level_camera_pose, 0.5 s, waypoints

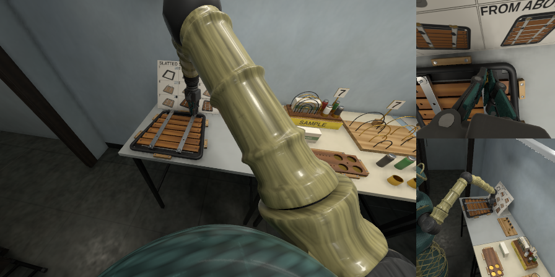R -87 545 783, 0 100 0, 85 0 -52, 7. Base. Head -18 45. Camera 593, 0 71 71, 100 0 0
R478636446500600500585500448007 B500500500 E500500

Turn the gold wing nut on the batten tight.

R478636446500600500585500447021 E501500
